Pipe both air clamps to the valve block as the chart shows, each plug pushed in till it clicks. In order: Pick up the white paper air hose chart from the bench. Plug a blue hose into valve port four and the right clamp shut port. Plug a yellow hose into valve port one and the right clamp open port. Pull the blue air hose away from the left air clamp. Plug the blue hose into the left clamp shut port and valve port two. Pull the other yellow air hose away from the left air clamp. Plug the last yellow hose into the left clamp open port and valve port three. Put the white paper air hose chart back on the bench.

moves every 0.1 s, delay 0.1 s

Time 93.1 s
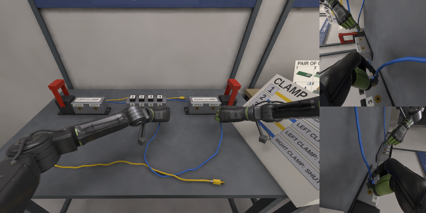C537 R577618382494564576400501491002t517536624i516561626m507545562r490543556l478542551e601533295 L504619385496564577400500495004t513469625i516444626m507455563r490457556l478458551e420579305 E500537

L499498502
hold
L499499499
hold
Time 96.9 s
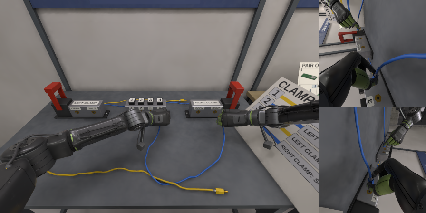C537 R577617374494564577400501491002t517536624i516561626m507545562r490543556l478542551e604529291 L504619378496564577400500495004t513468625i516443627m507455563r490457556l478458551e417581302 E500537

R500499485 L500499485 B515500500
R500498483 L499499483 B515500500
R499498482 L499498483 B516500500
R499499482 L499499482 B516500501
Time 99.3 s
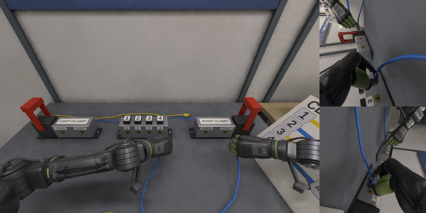C537 R577617338494564577400501492002t517536624i516561626m507545562r490543556l478542551e624525263 L504619342496564577400500495004t514469625i517443626m507455563r490457556l478458551e407591292 E500537

R499499496
B501500500
hold
hold
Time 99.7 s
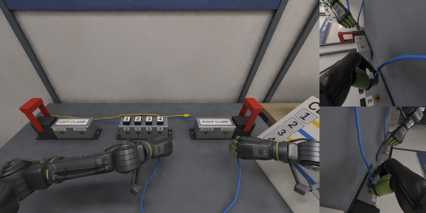C537 R577617337494564577400501492002t517536624i516561626m507545562r490543556l478542551e624526262 L504619341496564577400500495004t514469625i517443626m507455563r490457556l478458551e407592292 E500537

hold
R499501506 L499498504
R499502513500499500500 L499497508500501500500
R499503515500498501500 L499497509
R499503515 L499498508500501500500
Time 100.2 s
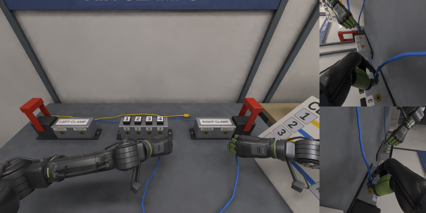C537 R577618340494564577400501491002t517536624i516561626m507545562r490543556l478542551e623526266 L504619343496564577400500495004t514469625i517443626m507455563r490457556l478458551e407591293 E500537

R499502512500499500500 L500498505
R499500510 L500498503
R499499507 L499499502
R500499504 L499499502
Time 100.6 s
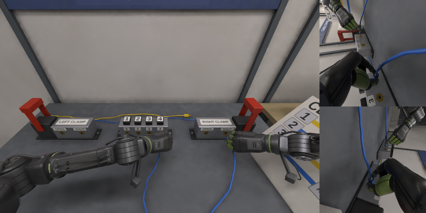C537 R577620346492564576401500489002t517536624i516561626m507545562r490543556l478542551e620527271 L504619346497564577400500496004t514469625i517443626m507455563r490457556l478458551e407589294 E500537

R500498502
hold
hold
hold
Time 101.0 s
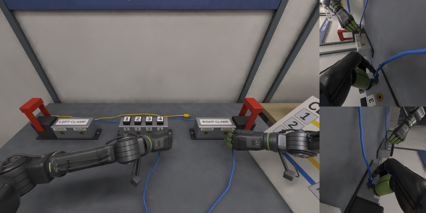C537 R577620348492564576401500489002t517536624i516561626m507545562r490543556l478542551e620527272 L504619347497564577400500496004t514469625i517443626m507455563r490457556l478458551e407589294 E500537

R499499499
hold
R499499501 L499499501
R500499503500500501500 L498499503
R499499503 L499499503
R499499502 L499499503
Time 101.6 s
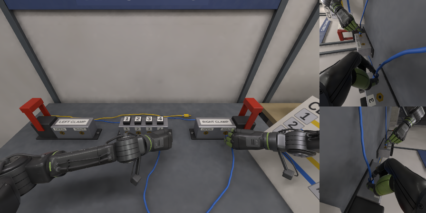C537 R577620349492564576401499490002t517536624i516561626m507545562r490543556l478542551e619527273 L504619348497564577400500496004t514469625i517443626m507455563r490457556l478458551e407589294 E500537

R499498502 L499499502
R500498501501500500500t499514495 L499499502501500499500
R500498501504500500500 L499499502504500500500
R500498501507500500500 L499499501507500500500
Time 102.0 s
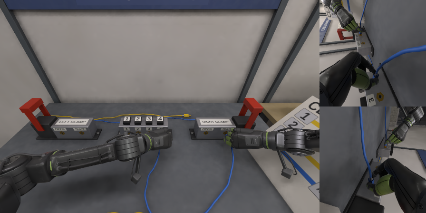C537 R577620350491563577401499489002t517536624i516561626m507545562r490543556l478542551e619528274 L504619349497563577400500496004t514469625i517443626m507455563r490457556l478458551e407589294 E500537

R499498501 L499499501
R499498503t500515495i502483494 L498499503502500500500
R499498504t500519493i502479492 L497499504
R500498505t500522491i503476490 L497499505t503478492i503521491
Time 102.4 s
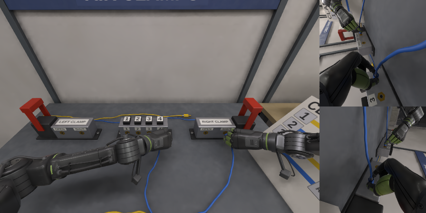C537 R577620351491559580401500489002t518536624i516561626m507545562r490543556l478542551e621531272 L504619350497559581400500497004t515469625i517444626m507455563r490457556l478458551e407591294 E500537

R500498507t500524490i505474489 L497499506t503474491i504524490
R500498508t501527488i505471487 L497500508t503471489i505526488
Rt501529486i503468484 Lt503468487i506529486
Lt504465485i507532484
